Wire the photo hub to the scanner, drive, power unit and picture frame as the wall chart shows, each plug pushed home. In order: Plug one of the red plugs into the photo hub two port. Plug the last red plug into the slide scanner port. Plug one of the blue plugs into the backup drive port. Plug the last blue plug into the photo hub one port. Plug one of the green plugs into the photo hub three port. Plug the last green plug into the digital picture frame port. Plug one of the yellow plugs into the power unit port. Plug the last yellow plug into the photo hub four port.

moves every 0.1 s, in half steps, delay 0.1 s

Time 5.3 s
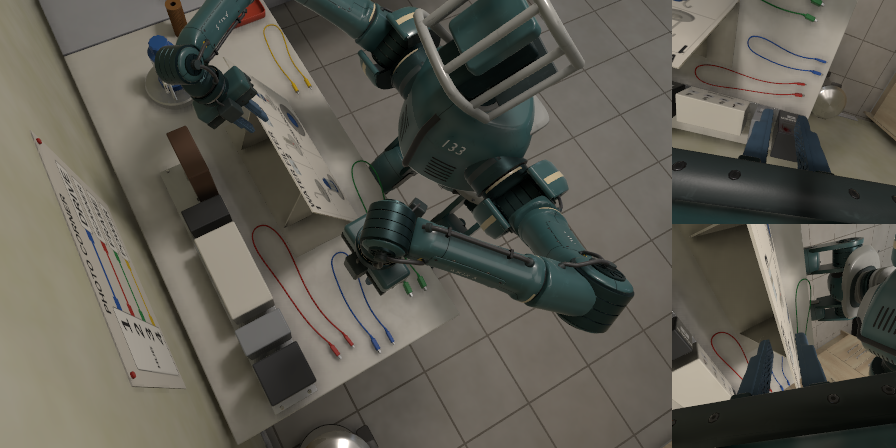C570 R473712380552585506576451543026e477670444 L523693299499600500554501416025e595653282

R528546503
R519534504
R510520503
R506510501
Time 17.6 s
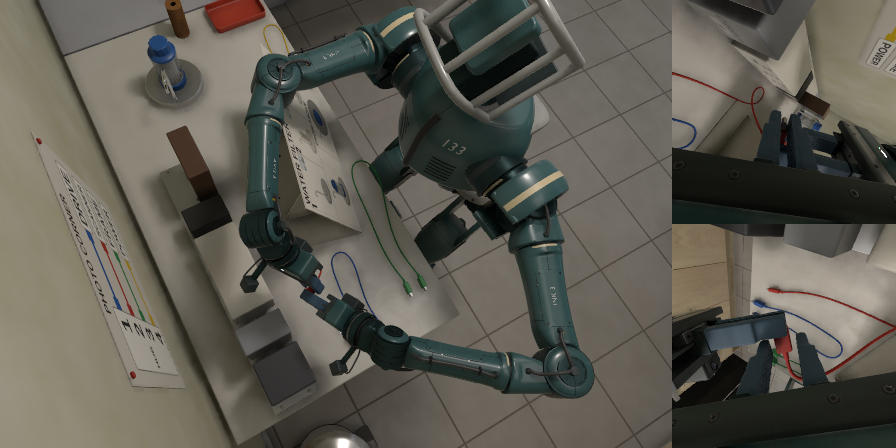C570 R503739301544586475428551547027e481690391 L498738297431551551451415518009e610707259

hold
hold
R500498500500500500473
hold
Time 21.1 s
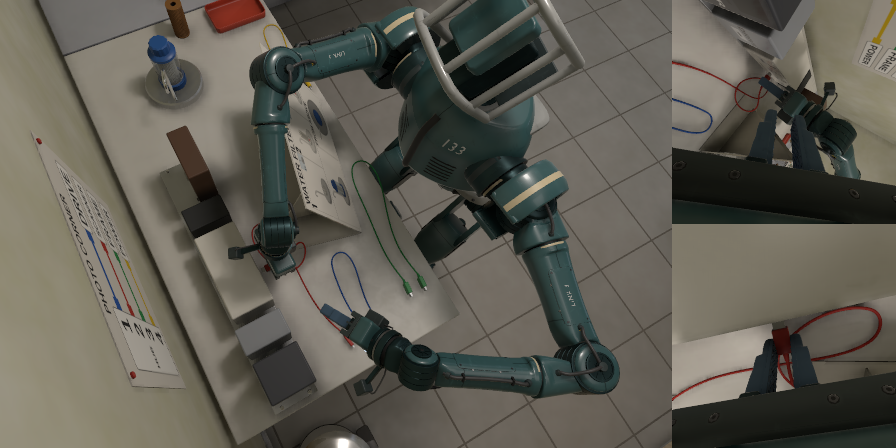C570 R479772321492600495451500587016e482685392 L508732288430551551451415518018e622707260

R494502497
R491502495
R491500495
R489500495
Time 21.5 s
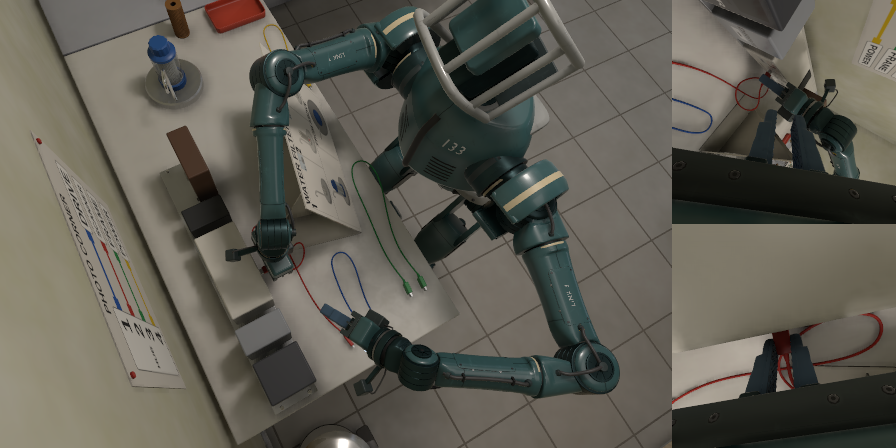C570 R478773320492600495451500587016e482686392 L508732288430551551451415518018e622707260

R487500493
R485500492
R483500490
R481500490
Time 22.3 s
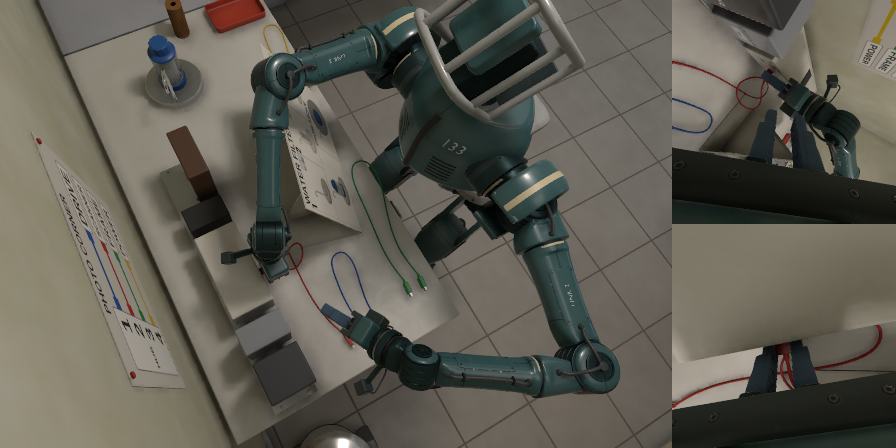C570 R476773319493600496450500587016e482688391 L509732288430551551451415518018e622707260

R502500502
hold
hold
R502500502500500500510
R502500502500500500509
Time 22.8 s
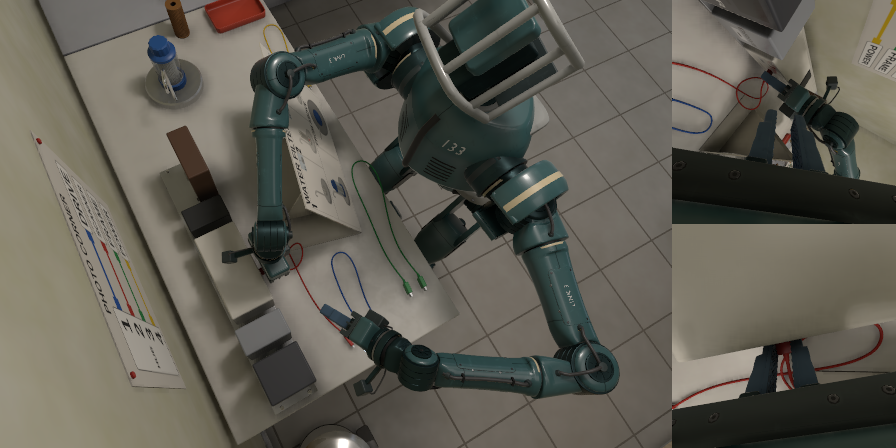C570 R476773319492600495451500587016e482687391 L508732288430551551451415518018e622707260

hold
hold
R500498500
R498492498
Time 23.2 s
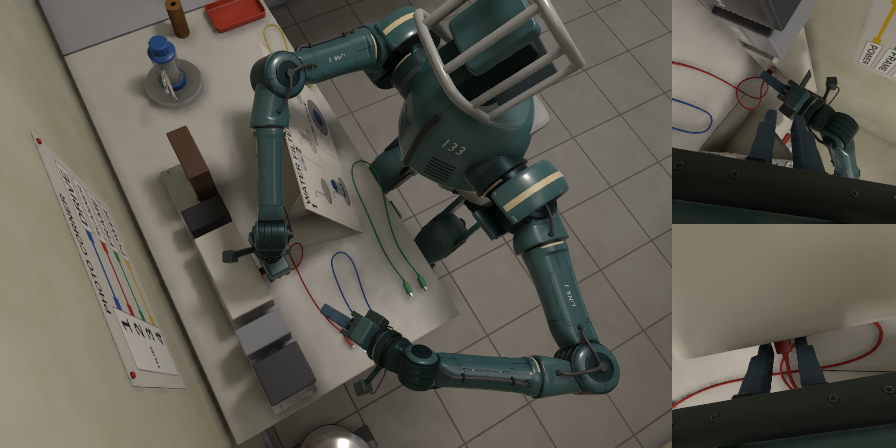C570 R476773319492600495451500587025e482686391 L508732288430551551451415518018e622707260

R502480496
R509464487 L498502500500500498500
R521448475 L490504503501496490500e484488498
R536434464500498498500 L475510509503488475500e459478494
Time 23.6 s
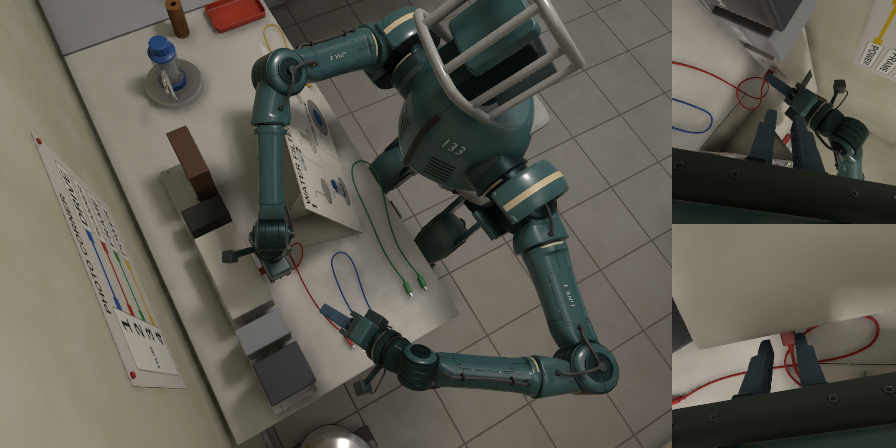C570 R478767317491600495451500587025e483685391 L508732288431552551450415518018e621707260

R540424463498498498500 L459514515504480463503e433468493
R524416479496498498500 L448520518505474451500
R504406496494496497500e504456520 L442518521502468447500
R487404508491496495500 L442520521500466448500
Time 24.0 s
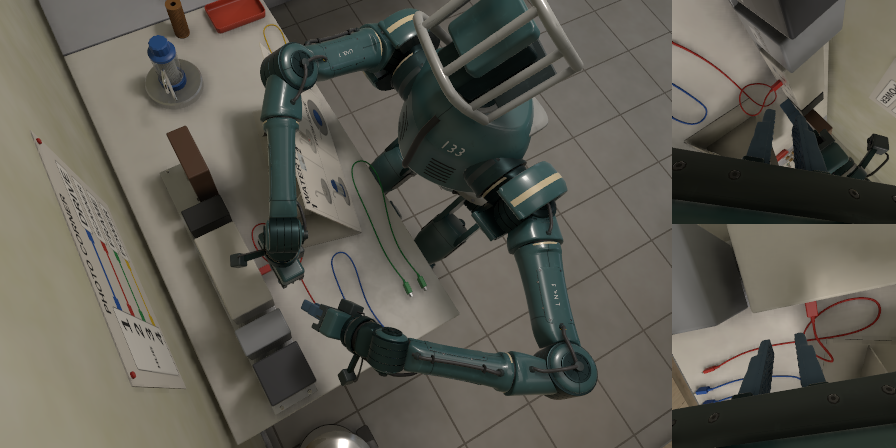C570 R484749311493599492449503586025e488679389 L498735291442570543425434505021e608700259

R481418514494496497500 L450518518499468454500
R481442514496496498500 L465514512498474468500
R487464508 L479506506498484482500
R494484503 L492502501499492492500
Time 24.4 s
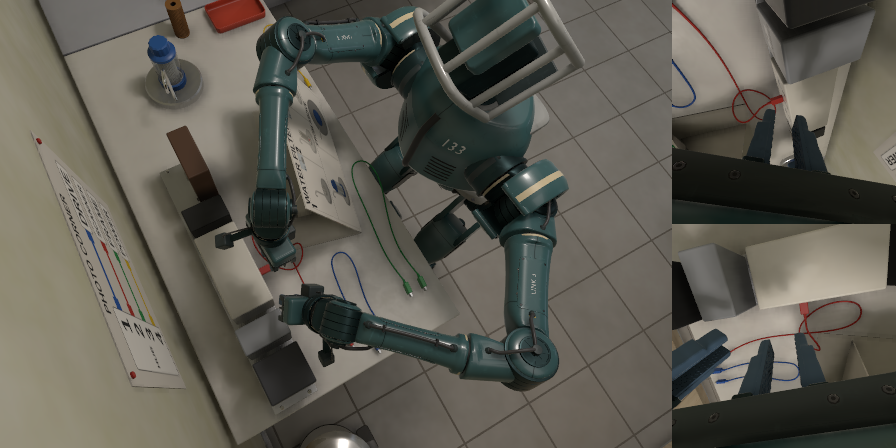C570 R480733314495599488447508584025e486671395 L489739295458585532409459487021e587690263

hold
hold
hold
B499501500
B494506500
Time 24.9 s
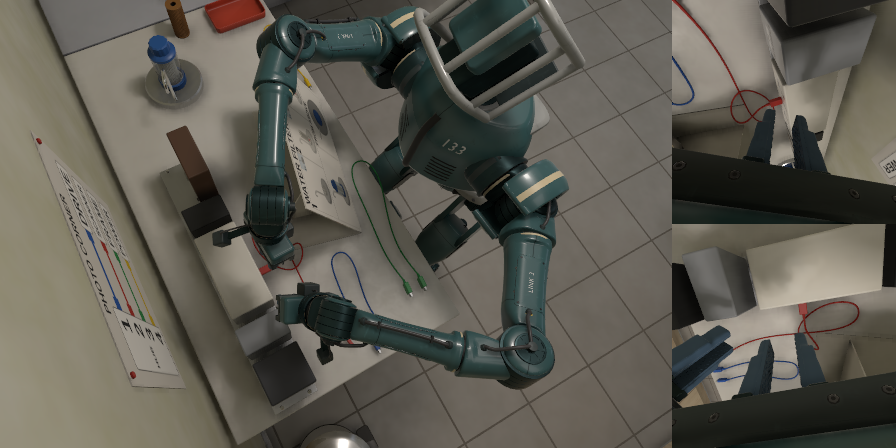C570 R480732314495599488447508584025e486670396 L488739295459586531409461485021e584689264

B486513501
B478520501
B472526501
B469530501
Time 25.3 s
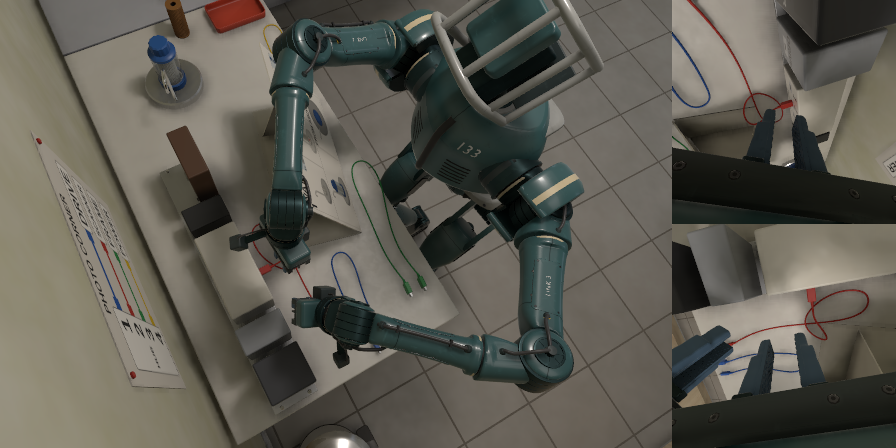C570 R489732312495599488447508584025e494670394 L498739293459586531409461485021e592689262

B467532501
L500500500 B468531501
B470528501
B475524501
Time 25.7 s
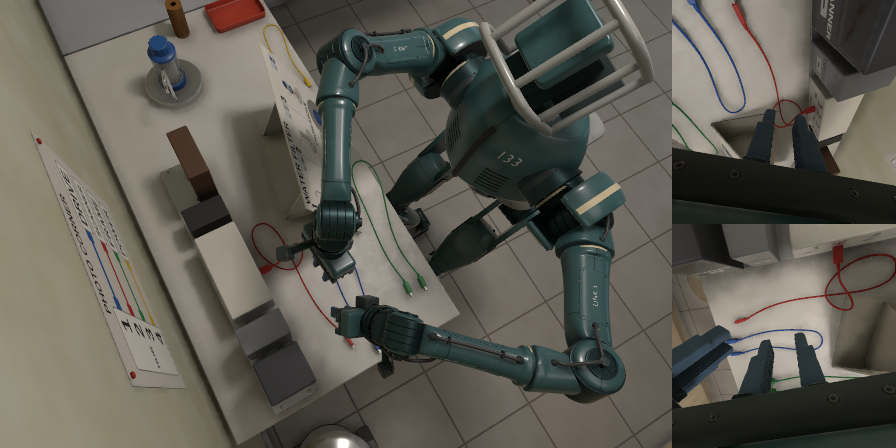C570 R509732308495599488446508584025e513670390 L518739289458586531409461485021e612689259

B481518501
B489511501
B496504500
R498502500498500498500 B500505500
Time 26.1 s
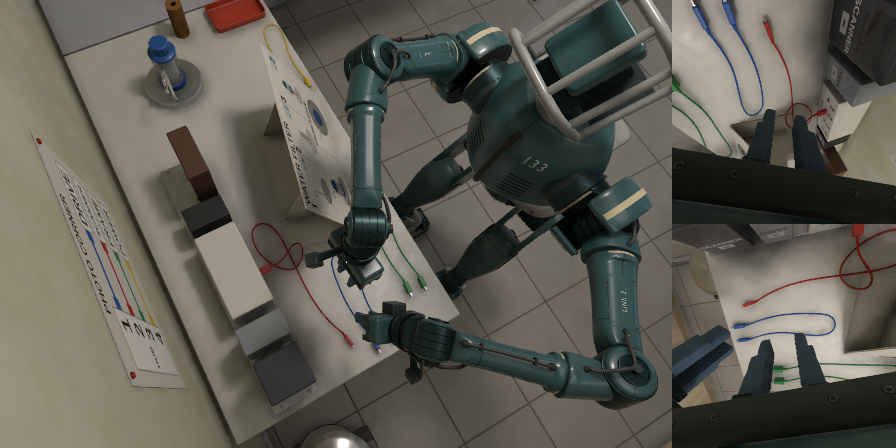C570 R520732306495599488446508584025e525670388 L528739287458586530409461485021e624689256

B500512500
B498520501
B496526501
B496530501
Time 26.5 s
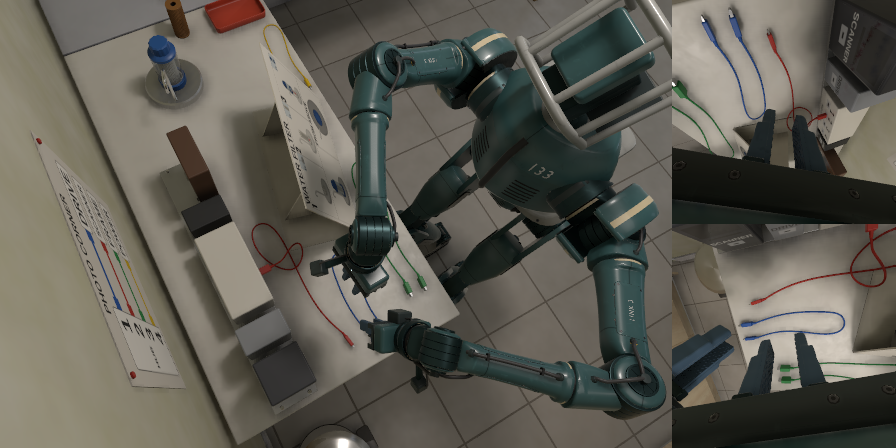C570 R523732301496599487446509584025e527671384 L532739282458586530409461485021e627689252

B496532501
R500500500 B496531502
B496528501
B497522501
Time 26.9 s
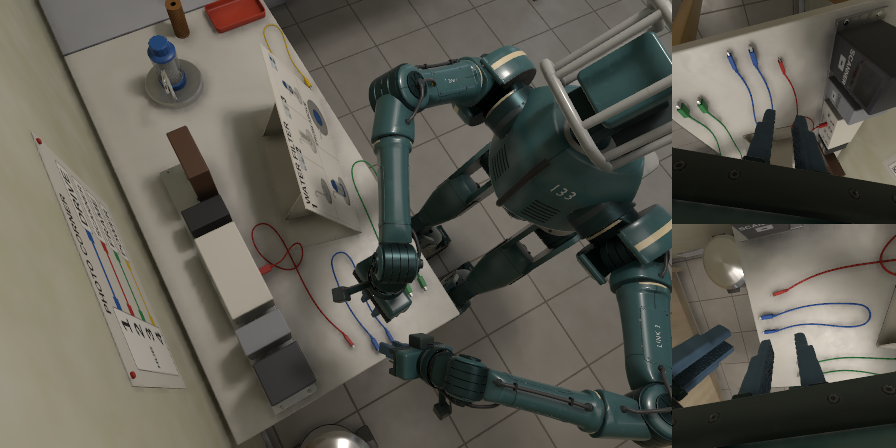C570 R532732289496599487446509583025e536671373 L541739271458586530409461484021e636689242

B498515501
B499508500
hold
hold
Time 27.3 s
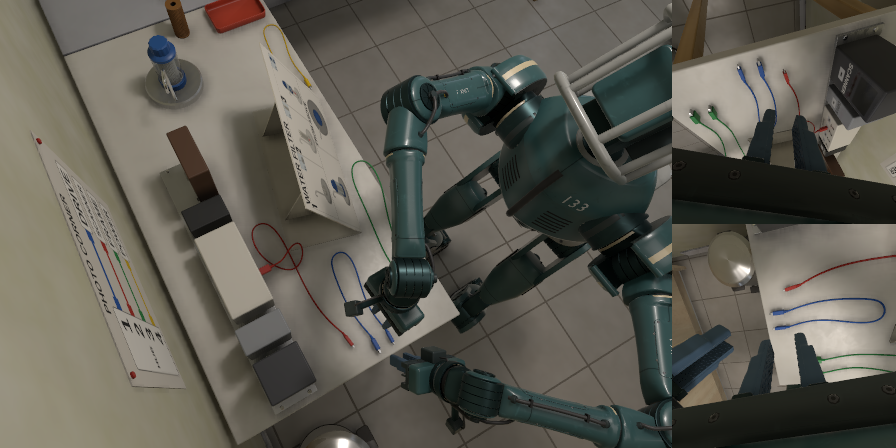C570 R536732285496599487446509583025e541670368 L545739266458586530409461484021e642689236

hold
hold
R500500500 L498502500
R499500506498498498500 L490510503499494494500
R495502513494496497500 L478524504498486486500
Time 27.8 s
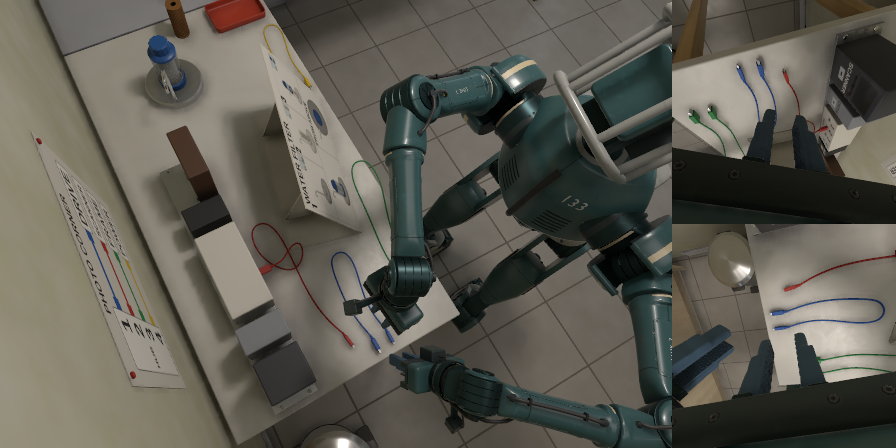C570 R536732285496599487446509583025e541670368 L545739267458586530409461484021e641689237

R492502523489494495500 L463544512495476474500
R489502531485492494500 L450562522494466464500
R486502536481492494500 L443572530489460459500e379494570
R486504538481490494500 L442574537485456459500
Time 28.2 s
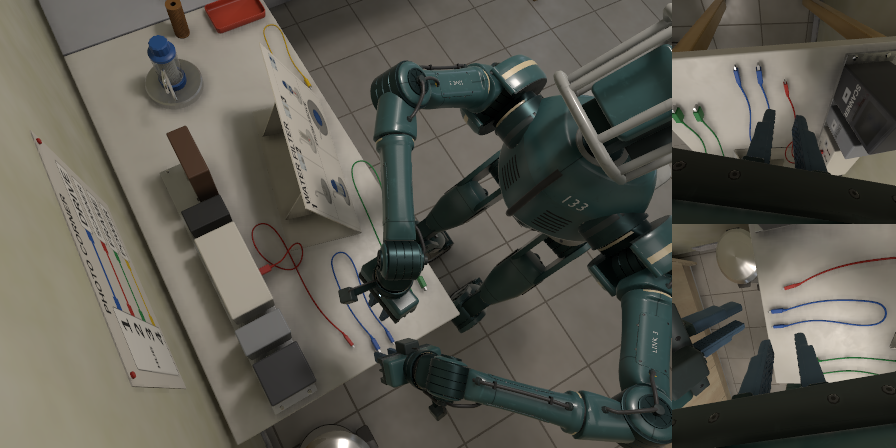C570 R535733290500598479442517580025e536671377 L537748269470593522408478469021e626688243

R490504537483490494500 L450566540484458466500
R491502531485492494500 L462556536485462472500
R494502521489494495500 L473538529490472481500
R495502513494498497500 L484522520493484489500
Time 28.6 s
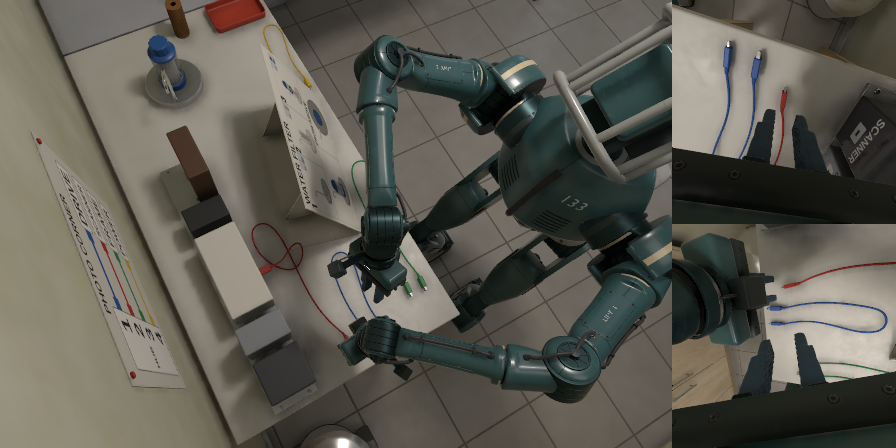C570 R532733298506594466438530573025e530674391 L526763277493600506418498442021e602692262

R499500506 L495510509
hold
L500500500500500500500
hold
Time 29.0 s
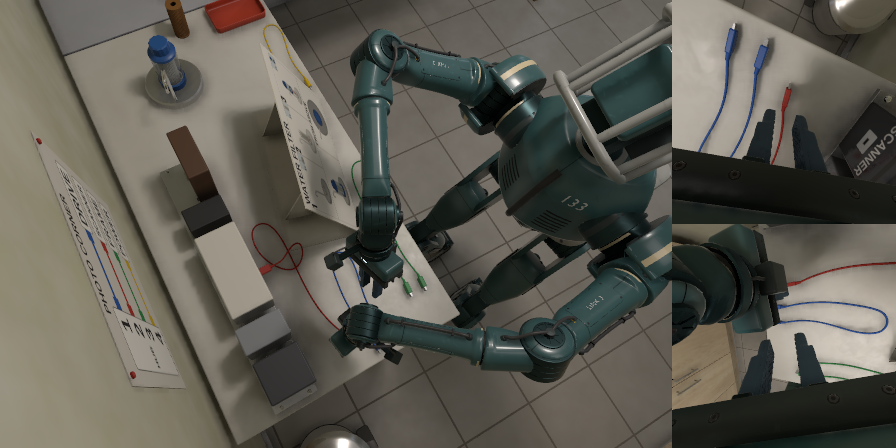C570 R532733300508593464438533571025e529675395 L524766280498600502423500437021e597694267

hold
L503510494498500502500
L509522487
L512538483496502504500e508504485
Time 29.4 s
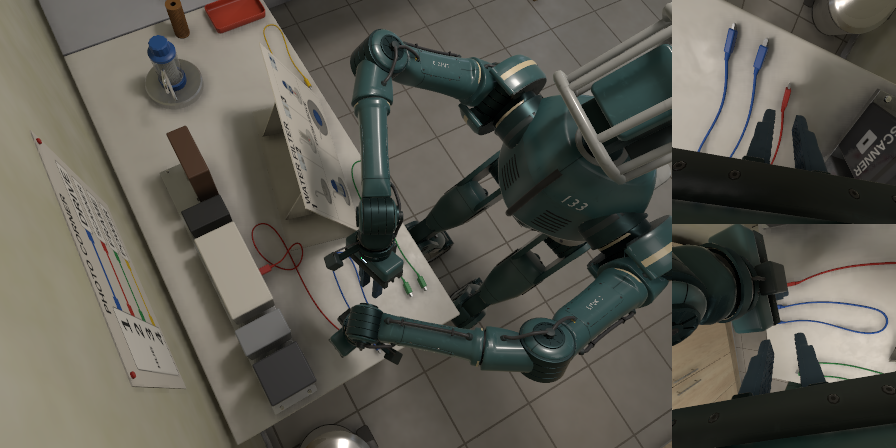C570 R532733300508593464438533571025e529675395 L524767280498600502423499437021e598695267

L512550481497502506500
L508550485496500504500
L505544491
L502532498
